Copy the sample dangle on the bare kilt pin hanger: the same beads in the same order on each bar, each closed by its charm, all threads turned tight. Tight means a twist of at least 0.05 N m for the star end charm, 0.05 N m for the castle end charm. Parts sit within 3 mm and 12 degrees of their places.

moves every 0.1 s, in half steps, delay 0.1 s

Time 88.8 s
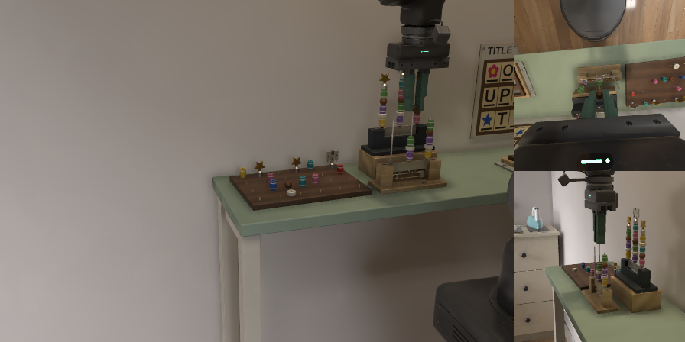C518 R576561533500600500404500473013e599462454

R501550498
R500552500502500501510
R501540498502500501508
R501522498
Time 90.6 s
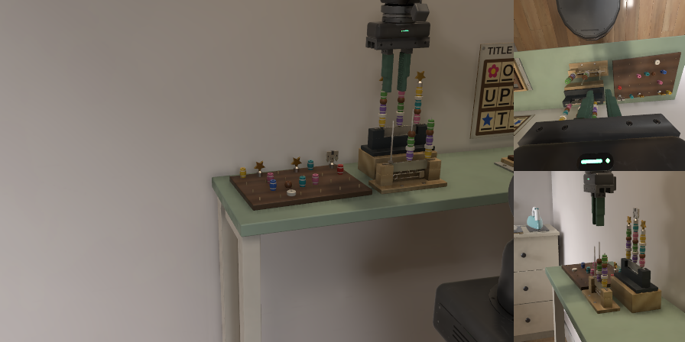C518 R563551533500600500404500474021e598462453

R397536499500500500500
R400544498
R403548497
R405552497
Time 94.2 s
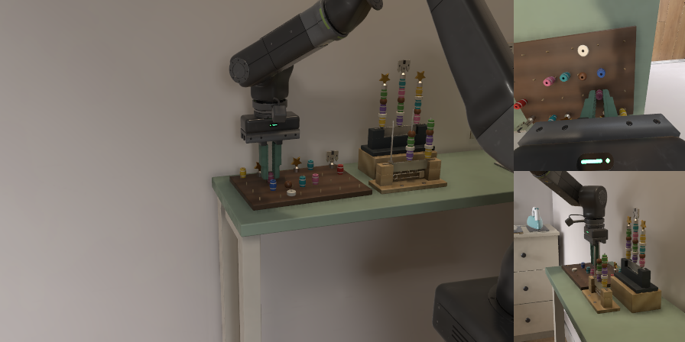C518 R505595532500600501404500473012e555482476

R529470498
R553454500
R573444500
R582440501
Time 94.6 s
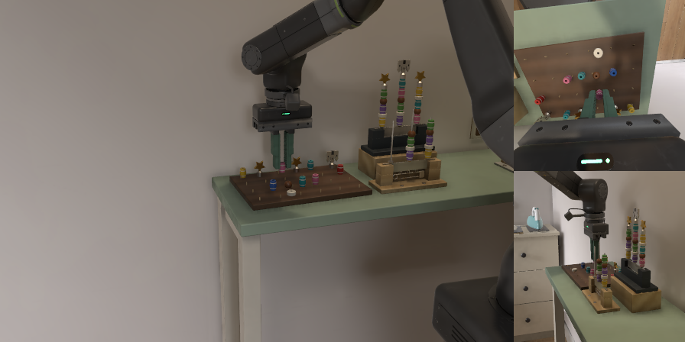C518 R513588533500600501404500473012e561478474

R585440500
R585442500
R585442500
R587444501
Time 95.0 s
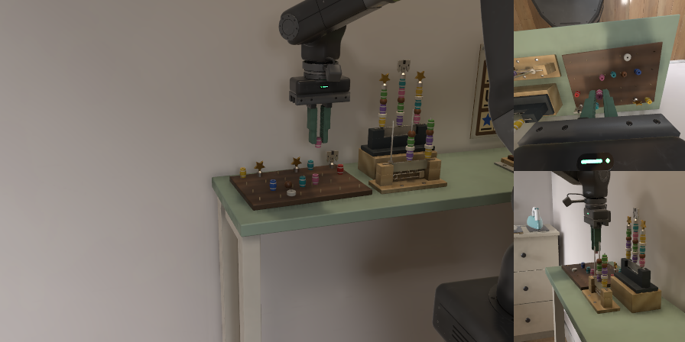C518 R532575533500600501404500473012e576470468

R588446499
R590446500
R590448500
R590452500
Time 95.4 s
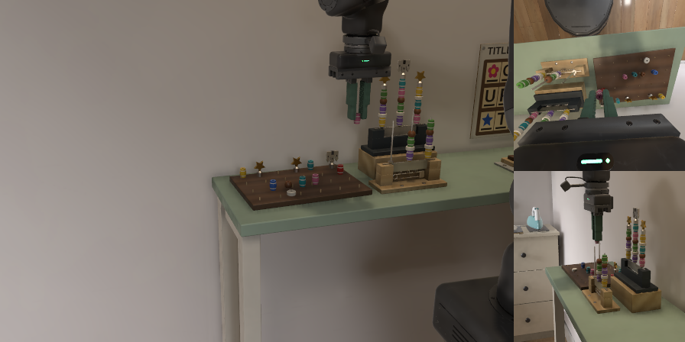C518 R551563533500600501404500473012e589465460

R591456501
R590466503
R584478502
R557498500
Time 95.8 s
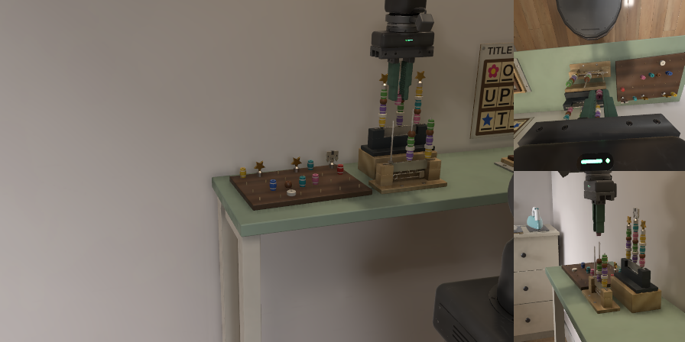C518 R571555534500600501404500473012e599462453

R528514500
R509514500
hold
hold
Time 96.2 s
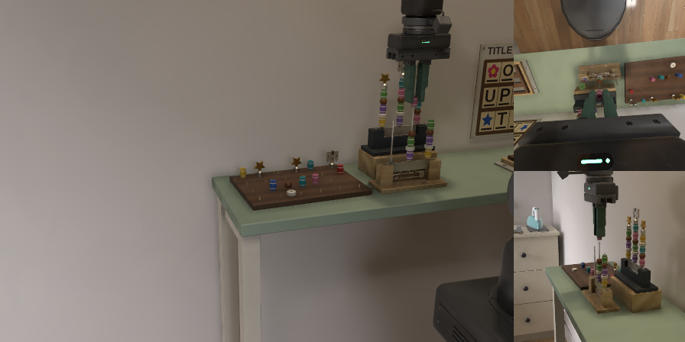C518 R577557534500600501404500473012e601462452

hold
hold
hold
R500500500
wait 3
R501502498
R499506497
R499510497
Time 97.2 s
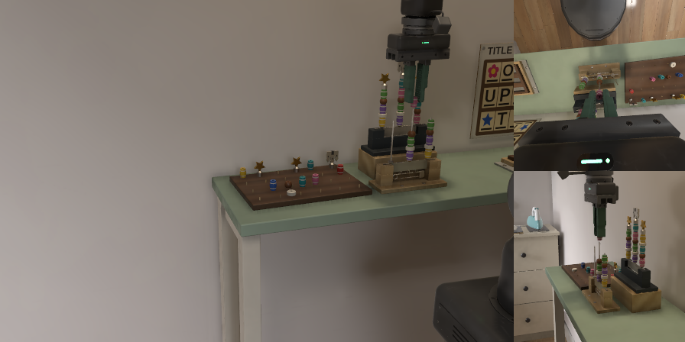C518 R576557534500600501404500473012e601462452

R501510498
hold
hold
hold
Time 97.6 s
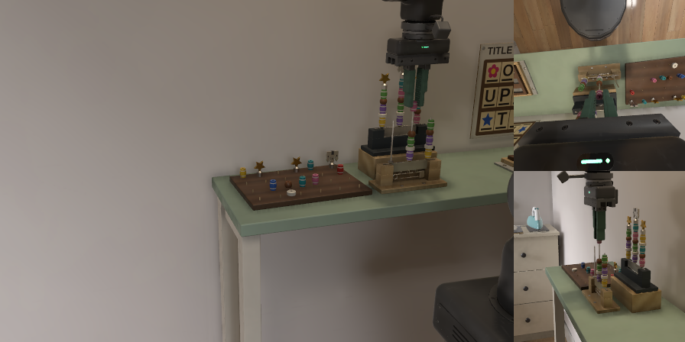C518 R576559533500600501404500473012e600462452

R500512500
R500528500
R500538500
R501540498500500500510
R501530498500500500507
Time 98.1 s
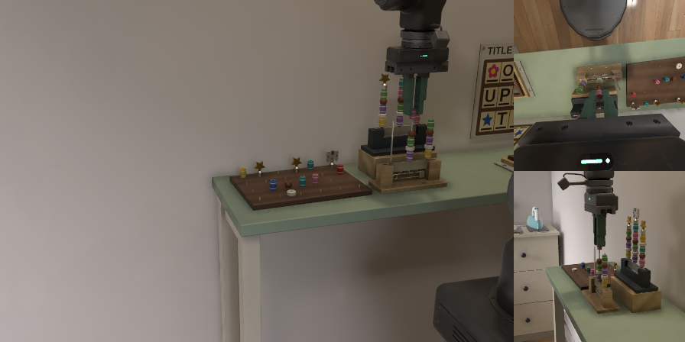C518 R576564534500600501404500473012e599463455

R501516498
R501506498
hold
hold
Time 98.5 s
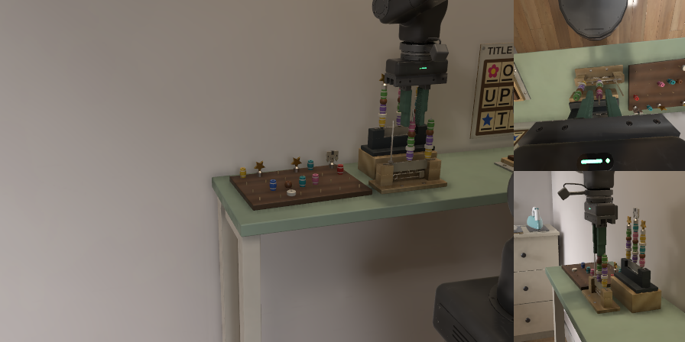C518 R576569534500600501404500473019e598463457

hold
hold
R500482500
R500462500500502500500
R501436498502514501500
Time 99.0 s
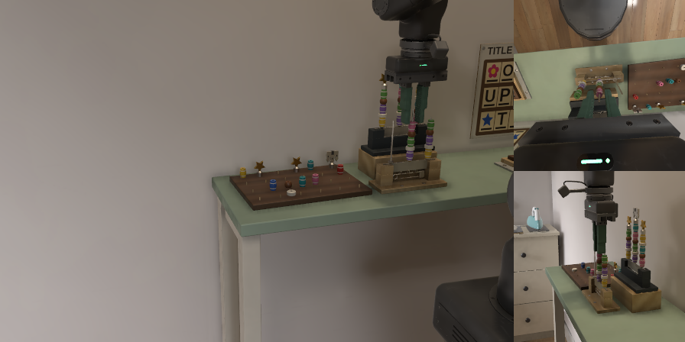C518 R576566534500600501404500474019e598463456

R495424497500528500500
R465464494500532500500
R433516492500534500500
R418542490498534499500
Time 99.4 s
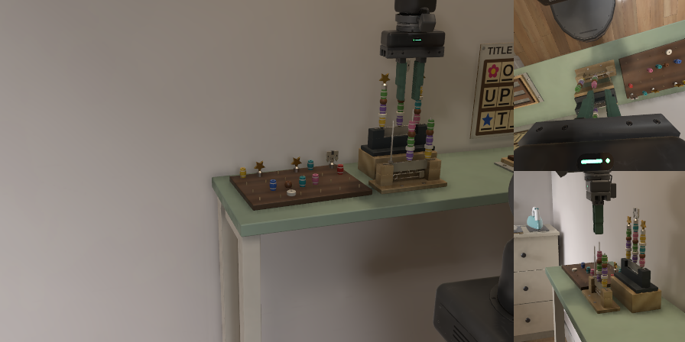C518 R571556533500600501400500493019e600462451

R416546489499534502500
R417548487501534503500
R419548488500534500500
R419548488500534500500
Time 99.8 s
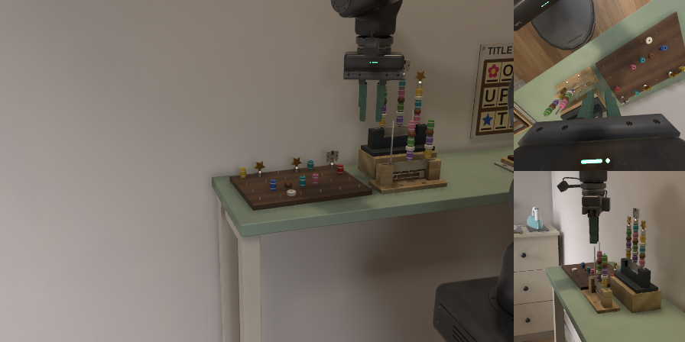C518 R553567530501600501402501520019e592464458

R419548488501534503500
R419548488501532503500
R422548488499532502500
R426548488499534502500
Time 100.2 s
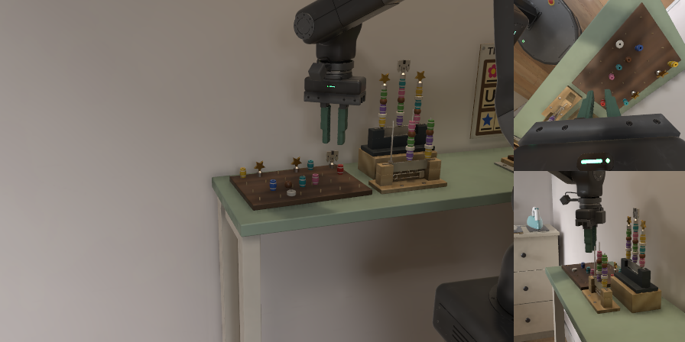C518 R532579528501600500412501547019e577469466

R434546490501534503500
R456536493501534503500
R476524498500532500500
R492510498500520500500
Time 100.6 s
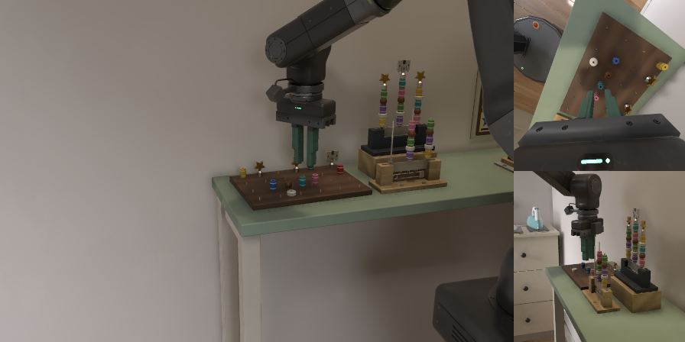C518 R522587526501600500425500566019e569472469

R499502497
hold
hold
hold
hold
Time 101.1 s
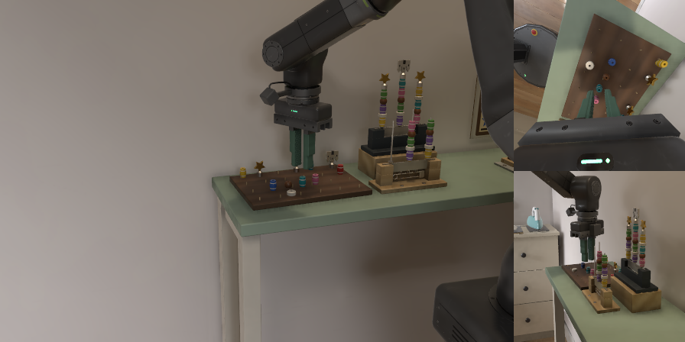C518 R521588526501600500429500570019e568473469

hold
R504498500
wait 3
R503510499
R503520499
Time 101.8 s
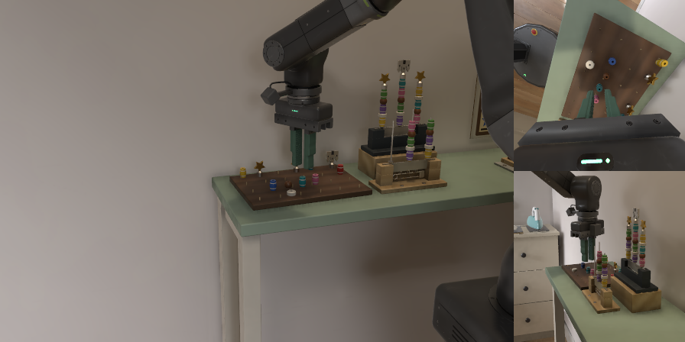C518 R521588526501600500429500570019e568473470

R503528499
R501532498
R501524498
R503510499499500502489
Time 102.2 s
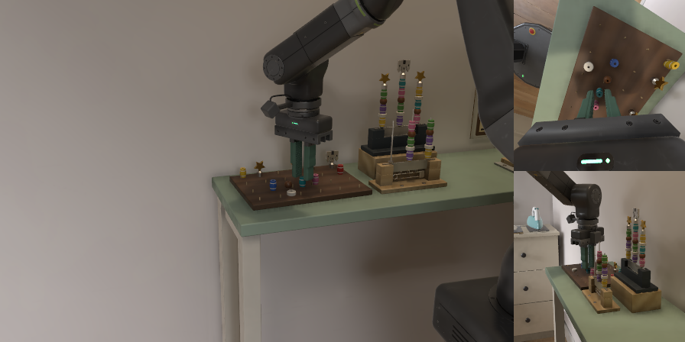C518 R521594526501600500429501570019e565475472

R503502499
hold
R501500498
hold
hold
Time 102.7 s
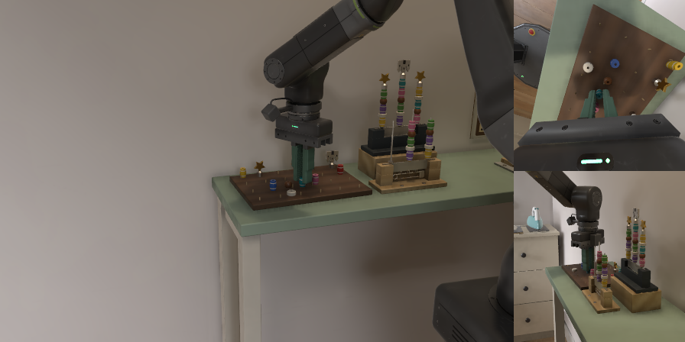C518 R521595526500600500429500570013e565475472

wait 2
R504482498
R510462499
R533442503
R558430508500498500500
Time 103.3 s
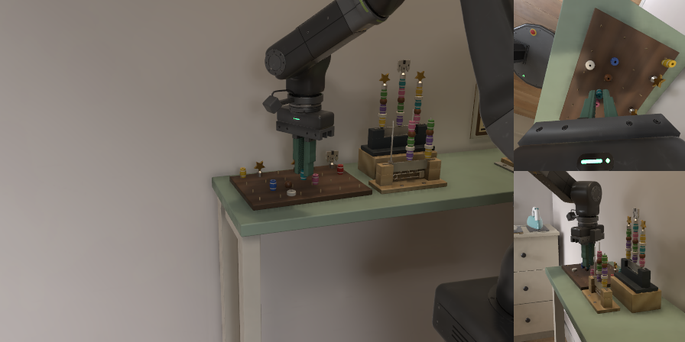C518 R523590526500600500429500570013e567474471

R573428509500488500500
R578432508501476498500
R580434509501462498500
R580436509500450500500
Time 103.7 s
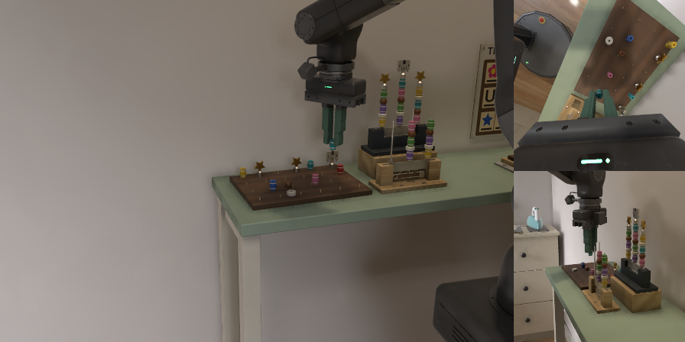C518 R541573529500600500417500556013e584466462

R582440510500446500500
R585442509501446498500
R586444510499446497500
R588448511499446497500
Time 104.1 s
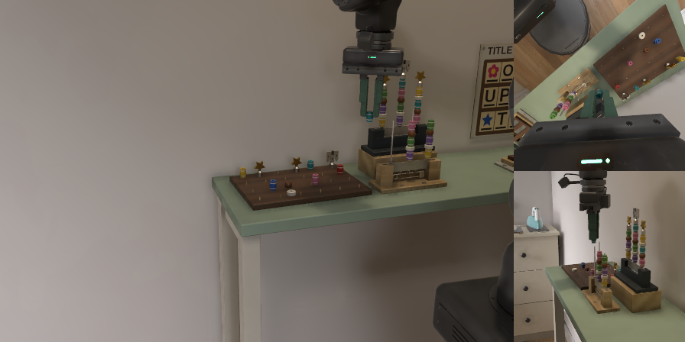C518 R557561531499600500403499523013e593463457

R588462511500444500500
R582476510500446500500
R556498507499458497500
R528516504499470497500
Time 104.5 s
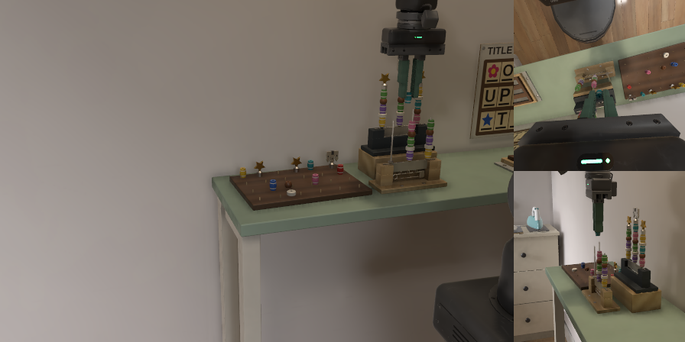C518 R575554533499600500401499484013e601462451

R508516502501484498500
hold
hold
R501500498500500500500
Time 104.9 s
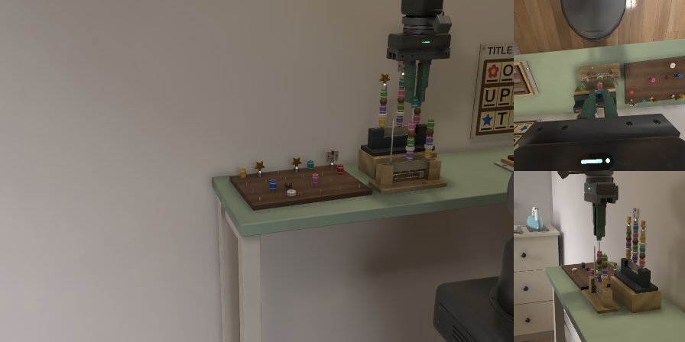C518 R577557533500600500404500474013e601462452

hold
R500502500
R499504502
R500508500
R500508500
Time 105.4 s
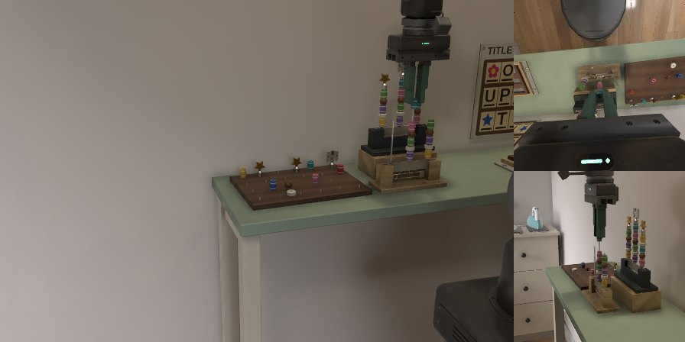C518 R577557534500600500404500473013e600462452

R501506498
R501502498
hold
hold
hold
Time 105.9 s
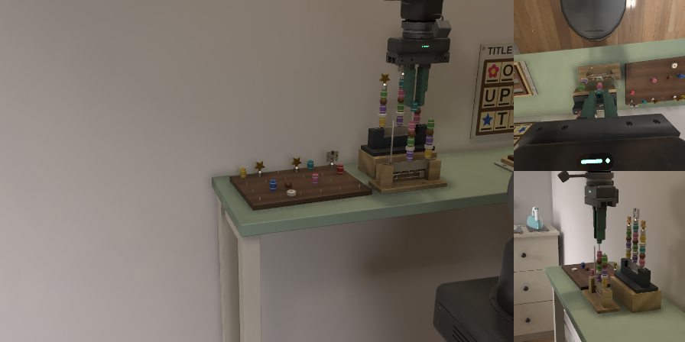C518 R577559534500600500404500474013e600462453

hold
hold
R498500499
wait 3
R501512498
R501524498500500500510
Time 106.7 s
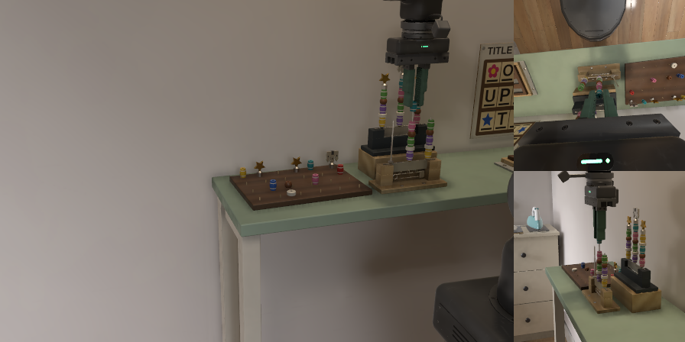C518 R576559534500600500404500474013e600462453

R500524500500500500507
R500516500
hold
hold
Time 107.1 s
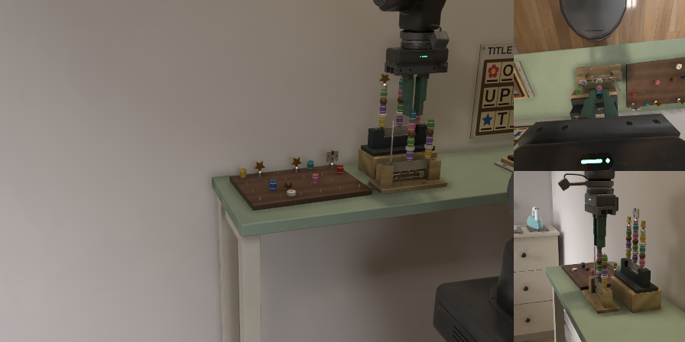C518 R576564534500600500404500474019e599463455

hold
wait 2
R501482498
R498462499
R485448498
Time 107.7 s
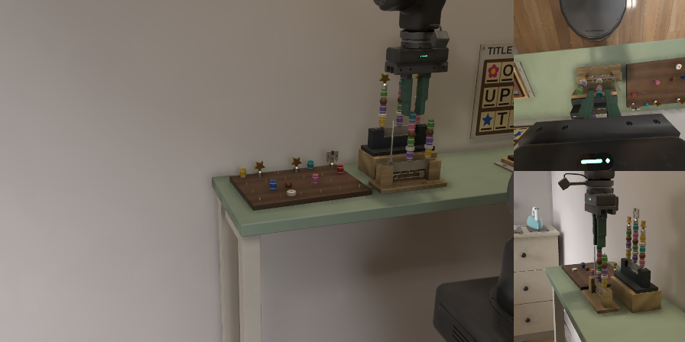C518 R576562534500600500404500474020e599462454

R467450497
R441486494
R423528493
R416550494
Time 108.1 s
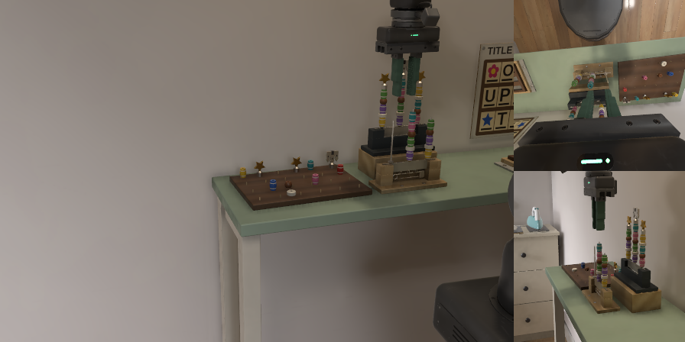C518 R569554533500600500404500474020e599462452

R419556493
R422560492
R423562493
R425562494
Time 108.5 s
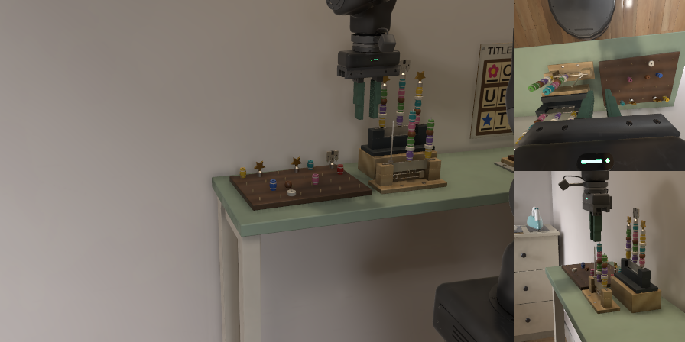C518 R548568531501600500404501474020e587465462

R428564493
R432564494
R439558493
R459544495
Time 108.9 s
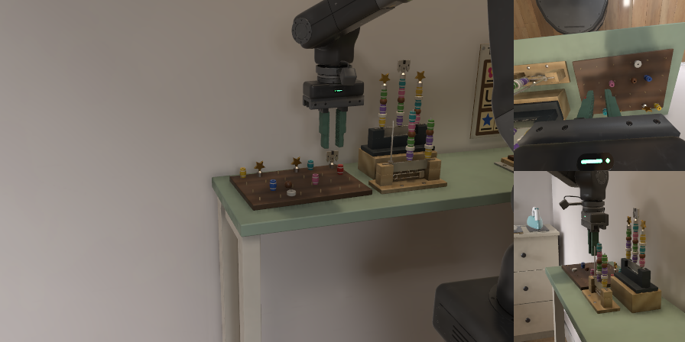C518 R534580530501600500404501474020e577469468

R479530497
R492514498
R498502499
hold
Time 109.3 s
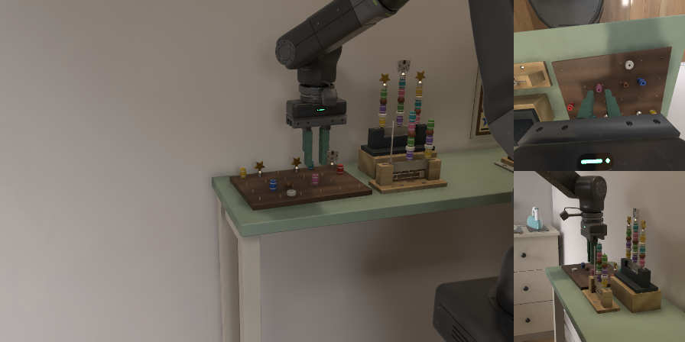C518 R528588530501600500404501474020e571472471

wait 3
R503498499
hold
hold
R505508499
R505520499
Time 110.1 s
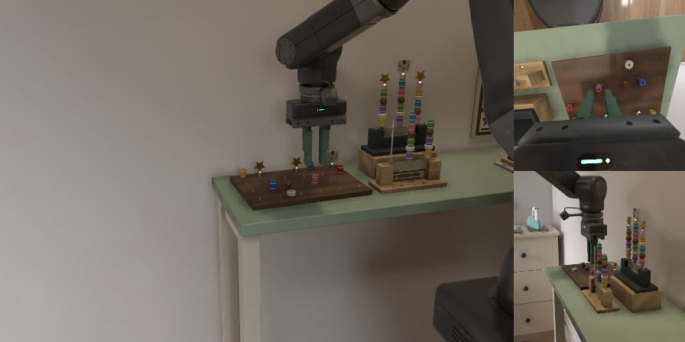C518 R528588530500600500404500474020e571472471

R503530499
R503532499
R503522499
R503510499502498501489
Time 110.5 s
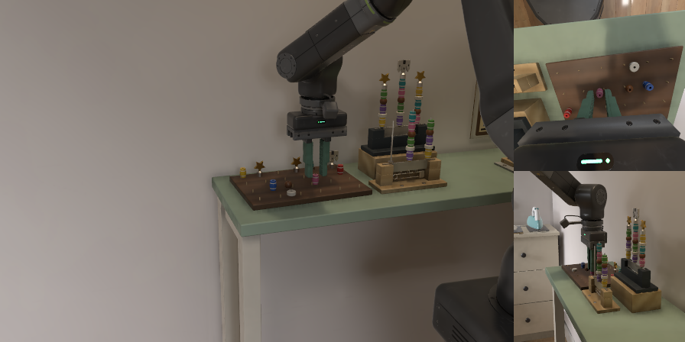C518 R528594530500600500404500474020e569474473

R501504498
R501502498
hold
hold
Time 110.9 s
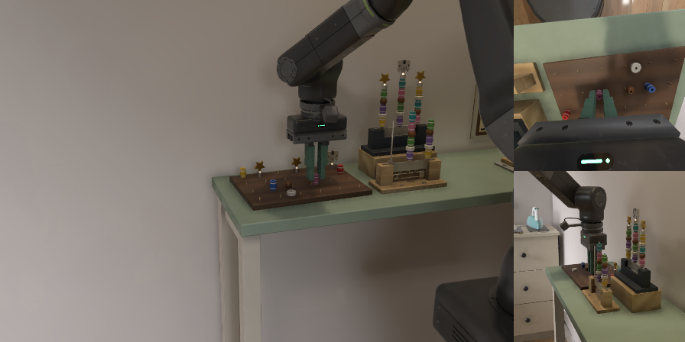C518 R528595530500600500404500473012e568474474

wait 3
R510484499
R519468499
R537450500
R553436500
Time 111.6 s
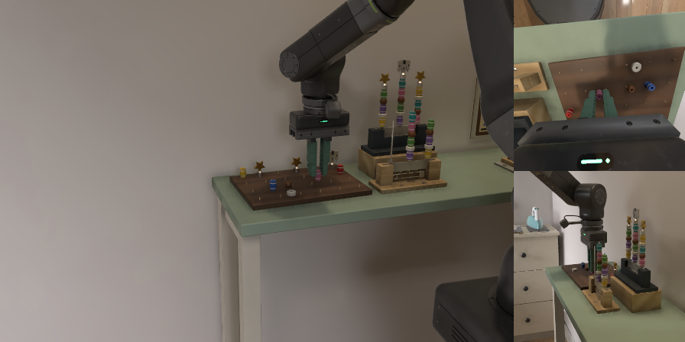C518 R530592530500600500404500473012e570473472

R560430500
R560430500
R562432501
R564434500
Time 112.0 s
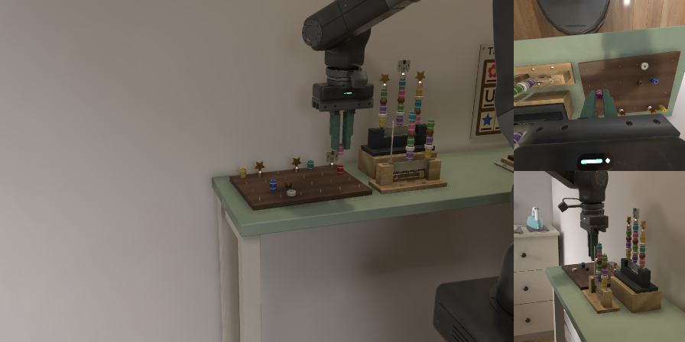C518 R542578530500600500404500473012e583467465

R567436499
R569440500
R569450500
R566466501
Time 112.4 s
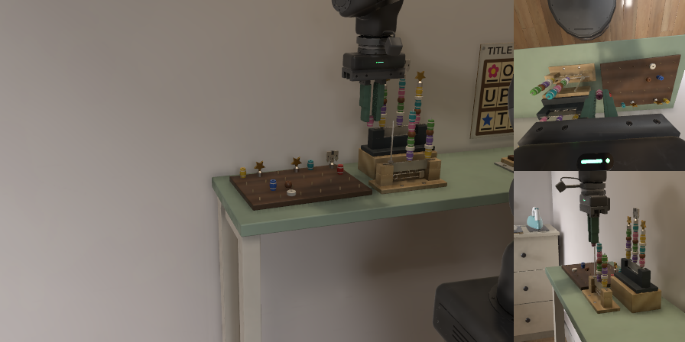C518 R557564530500600500404500473012e594463456

R546492501
R521514500
hold
R500504500
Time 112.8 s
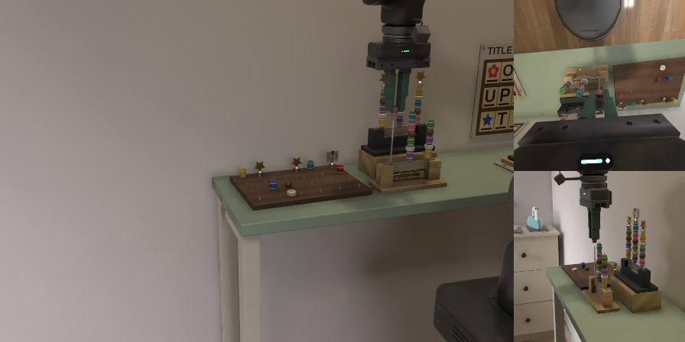C518 R567561530500600500404500473012e598462453

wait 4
R500500500
hold
hold
hold
R501502498
R501504498
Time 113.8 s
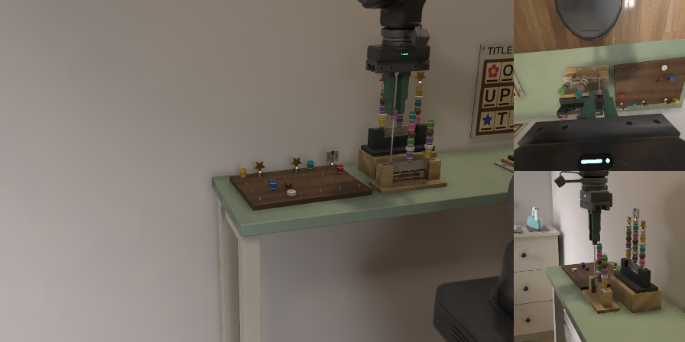C518 R566562531500600500404500473012e598462454

R500506500
R500510500
R501508498
hold
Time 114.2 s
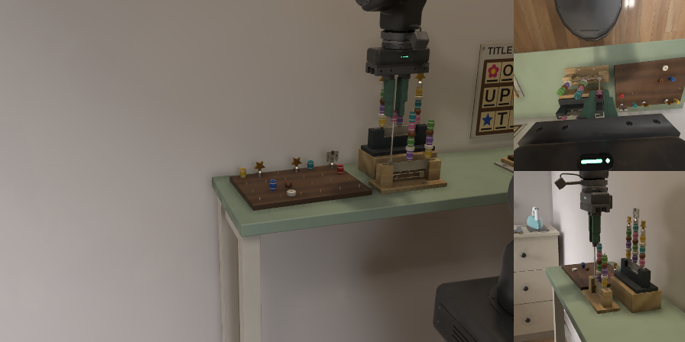C518 R566563531500600500404500473012e597463454

R501500498
hold
hold
R501522498
R501546498
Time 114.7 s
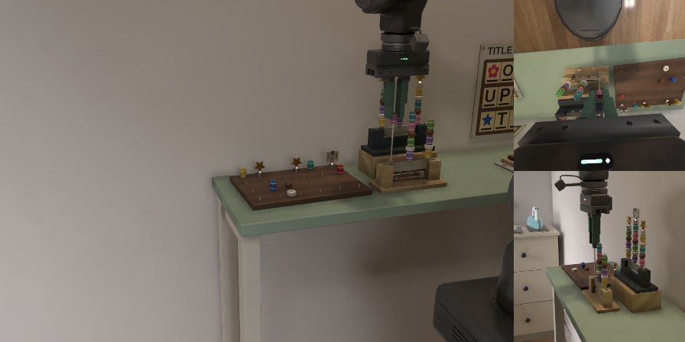C518 R566564531500600500404500473012e597463454

R500564500
R500568500500502500510
R500552500502502501507
R501528498502500501500
